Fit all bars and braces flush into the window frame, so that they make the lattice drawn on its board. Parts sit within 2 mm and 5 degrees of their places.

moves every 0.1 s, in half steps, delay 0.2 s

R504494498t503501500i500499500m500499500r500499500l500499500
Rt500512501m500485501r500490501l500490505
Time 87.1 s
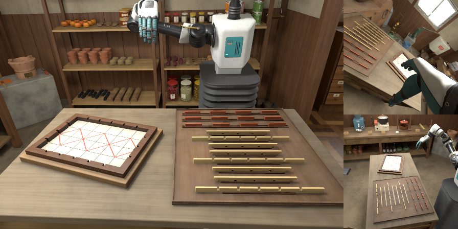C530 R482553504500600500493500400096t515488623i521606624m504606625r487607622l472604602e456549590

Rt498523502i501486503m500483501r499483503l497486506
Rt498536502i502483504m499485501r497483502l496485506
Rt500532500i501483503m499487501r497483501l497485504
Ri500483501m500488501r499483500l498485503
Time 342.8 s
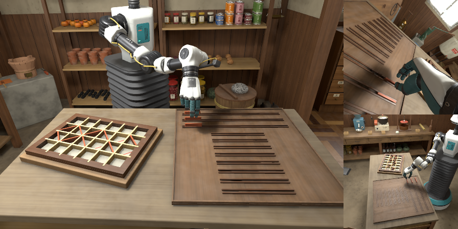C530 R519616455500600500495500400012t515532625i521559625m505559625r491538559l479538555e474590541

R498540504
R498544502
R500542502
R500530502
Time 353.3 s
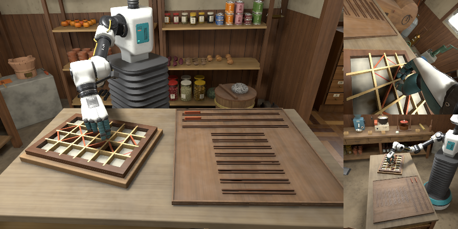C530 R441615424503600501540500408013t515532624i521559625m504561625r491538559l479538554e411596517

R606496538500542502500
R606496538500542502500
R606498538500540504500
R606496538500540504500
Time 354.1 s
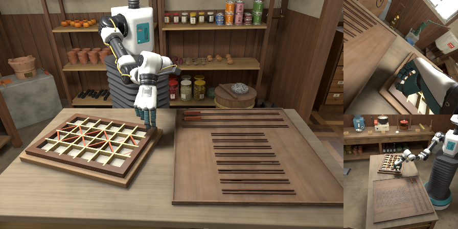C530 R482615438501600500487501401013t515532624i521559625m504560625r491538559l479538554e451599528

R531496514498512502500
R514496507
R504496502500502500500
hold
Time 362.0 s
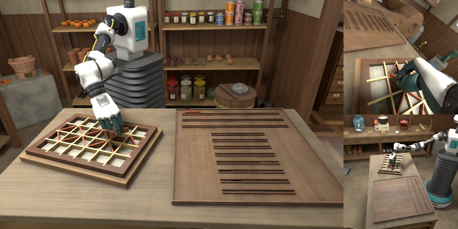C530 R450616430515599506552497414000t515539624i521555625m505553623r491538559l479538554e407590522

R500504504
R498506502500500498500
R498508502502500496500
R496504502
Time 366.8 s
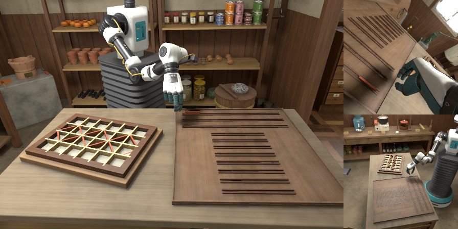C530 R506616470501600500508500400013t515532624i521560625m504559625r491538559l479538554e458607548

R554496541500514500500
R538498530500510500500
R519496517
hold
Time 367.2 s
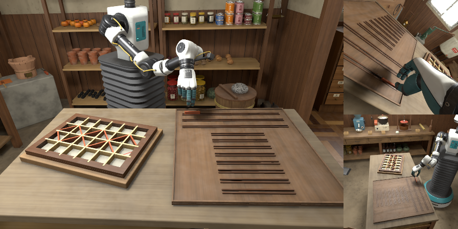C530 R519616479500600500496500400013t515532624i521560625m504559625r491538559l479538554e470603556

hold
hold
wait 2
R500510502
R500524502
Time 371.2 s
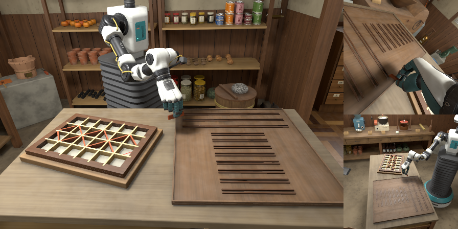C530 R500616454507599508542505409000t515539625i521555625m505554624r491538559l479538554e448599534

R468496462502478496500
R475496473502484496500
R487496487500492498500
hold
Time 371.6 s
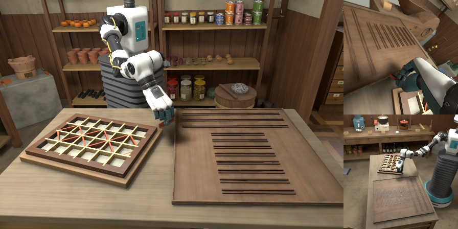C530 R491616443508599512560505420000t515539625i521555625m505554624r491538559l479538554e442590526

hold
R500494504
hold
B503497496
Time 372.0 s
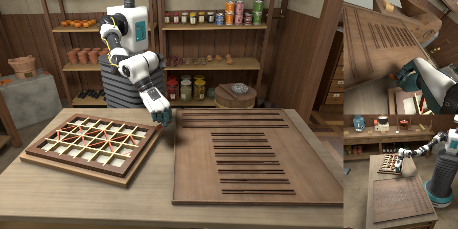C530 R490616441509599512563504422000t515539625i521555625m505554624r491538559l479538554e441587525

B510487486
B519473472
B525462461
B527459458
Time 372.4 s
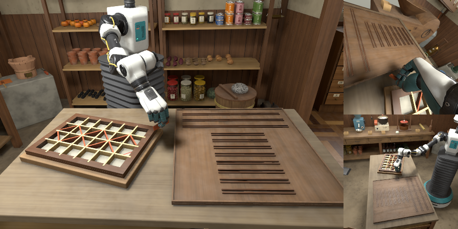C530 R485615437509599511561504421000t515539625i521555625m505554624r491538559l479538554e440587522

B524464463
B517476475
hold
hold
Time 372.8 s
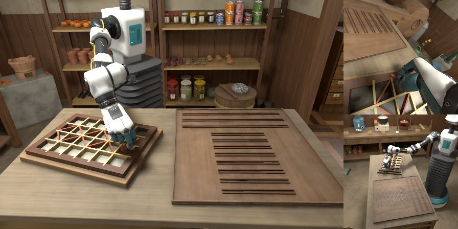C530 R460618411510599512551505414000t515539625i521555625m505554624r491538559l479538554e425587504

hold
hold
hold
hold
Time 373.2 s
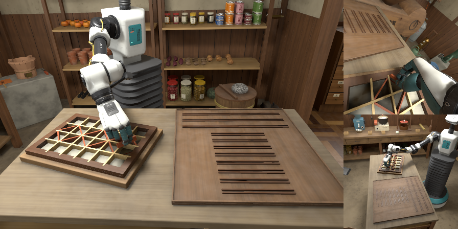C530 R459614413510599510551504414000t515539625i521555625m505554624r491538559l479538554e422588502

hold
hold
hold
hold
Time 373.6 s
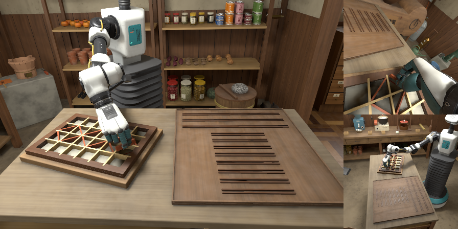C530 R458616411510599511551504414000t515539625i521555625m505554624r491538559l479538554e423587502

hold
hold
R500498504502502500500
R498498504502504500500
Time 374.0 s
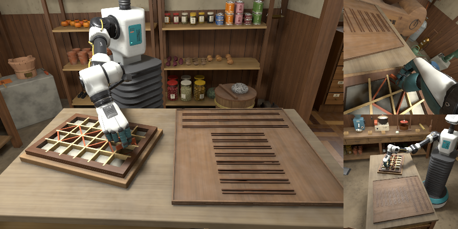C530 R459616412510599511551504414000t515539625i521555625m505554624r491538559l479538554e423587502

R498500504504506500500
R498500504
R500502504
R500504504500500498500
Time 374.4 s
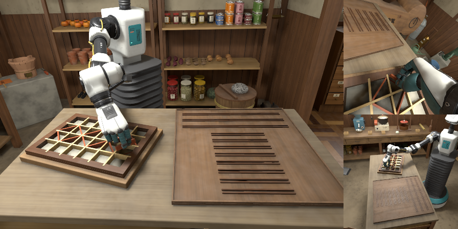C530 R458617411510599513548506413000t515539625i521555625m505554624r491538559l479538554e423587502

R500506504
R498506504502500496500
R496504504
R494502502502500496500
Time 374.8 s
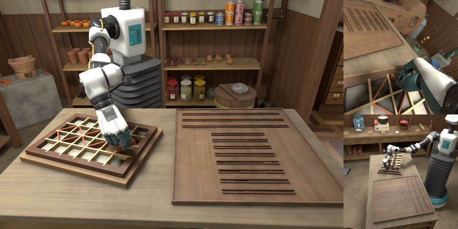C530 R458618412511598513548506413000t515539625i521555625m505554624r491538559l479538554e423587502

R494498502498500500500
R494498502498502504500
R500500504493500512500
R504502506493500516500
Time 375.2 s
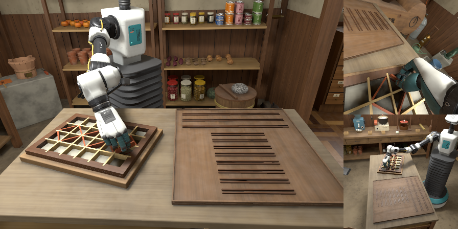C530 R457619411513598514548506413000t515539625i521555625m505554624r491538559l479538554e422587502

R506506506491500518500
R506506506493500516500
R506508506493500512500
R504506506496500508500
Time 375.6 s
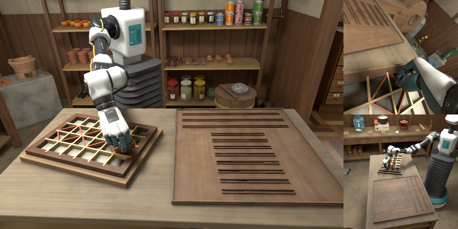C530 R458621411503600509547507412000t516539625i521555625m505554624r491538559l479538554e424589503

R502506506
R500502504
R500500504
hold
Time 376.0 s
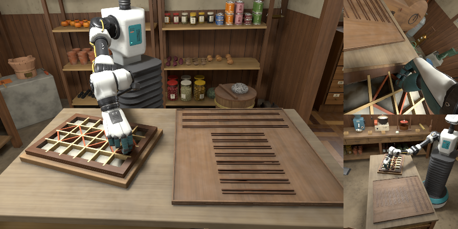C530 R458622412498600507547507412000t516539625i521555625m505554624r491538559l479538554e426591504

hold
hold
Rt501496499i500503500m500503500
Rt502497499i499503500
Rt503497499i499503500m501503500
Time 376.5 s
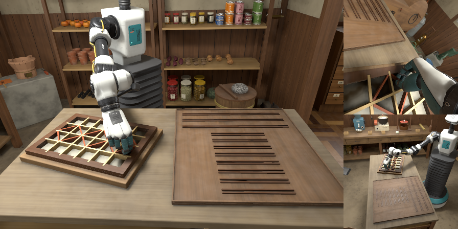C530 R458623412498600507547507412000t516539625i521555625m505554624r491538559l479538554e426591504

Rt502495500i500503500m501503500
Rt499494501i501503500m501503500
Rt497496501i501502500m500503500
Rm499504500
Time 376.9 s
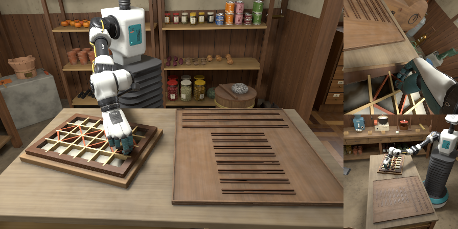C530 R458623412498600507547507412007t518535624i521558625m505557623r491538559l479538554e426591504

Rm499504501
Rm499504502
Rm499503502
Rm499501501
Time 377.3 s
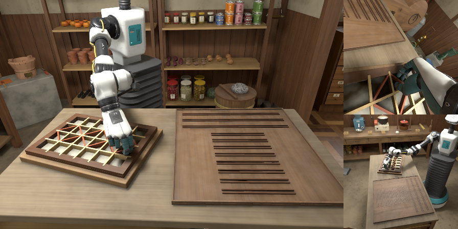C530 R458623412498600507547507412014t515531625i522560625m505560623r491538559l479538554e426591504

Rm499500501
Rm500498501
Rm501497500
R498490504m501497499
R498476504m501498498
R500456504m501500499
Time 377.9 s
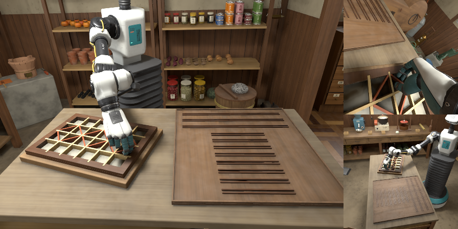C530 R458623412499600507547507412013t515531625i522560625m505558624r491538559l479538554e426591504

R502440504i500499500m500502501
R502446504m499502502
R500468504
Rm499501501
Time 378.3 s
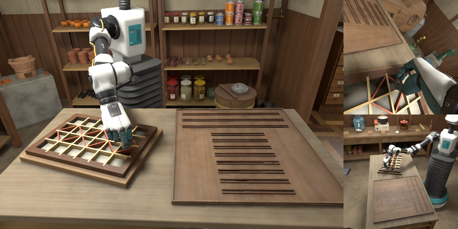C530 R458615412498600507547507412013t515531625i522560625m505558624r491538559l479538554e426588503

hold
hold
R493482526t500496500i500508501m500508501r500495514l502496511
R485468553t500484500i500519501m500518500r498513551l500506540
R476452581t500472500i499529501m500530500r496551560l495534553
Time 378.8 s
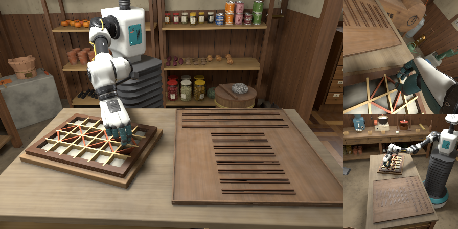C530 R458613412498600507547507412013t515531625i521559625m504559625r491538559l479538554e427587503

R471444595t500465500i499534500m500534500r494569544l492564536
R467440602t500471498i500528498m500526501r499556514l493555511
R467442602m500517499r501526500l497535494
R471446597r502510499l499514494
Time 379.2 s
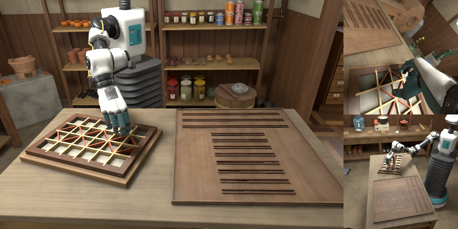C530 R454606424499600506547506412070t515505626i521590627m504589626r487579622l475568609e418597506

R476452583l500507496
R483462565
R488472545
R493482526
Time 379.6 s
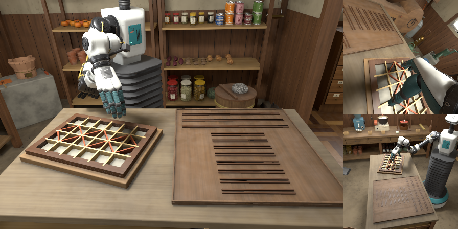C530 R448596442498600506547506412096t515488623i521603625m504606625r488607622l472601604e405601508

R497490512
hold
hold
hold
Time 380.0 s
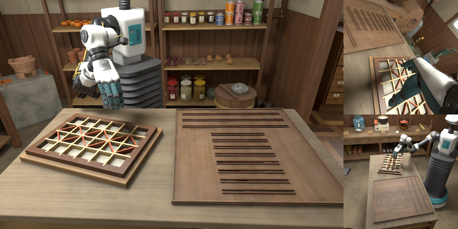C530 R446593447498600507547507412096t515488623i521603625m504606625r488607622l473601604e401601508

hold
hold
hold
hold
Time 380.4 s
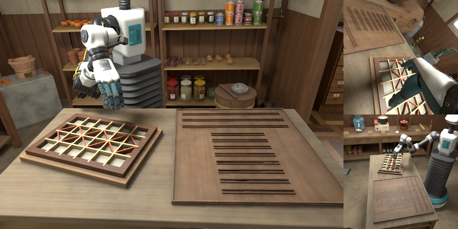C530 R447593447498600507547507412096t515488623i521603625m504606625r488607622l473601604e401601507

hold
hold
hold
hold
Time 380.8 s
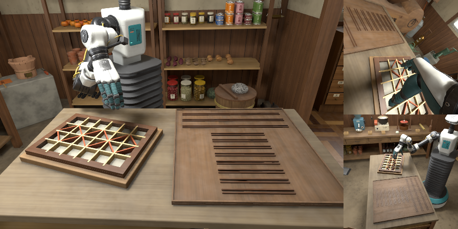C530 R447593447498600507547507412096t515488623i521603625m504606625r488607622l473601604e401601507

hold
hold
hold
hold
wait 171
done
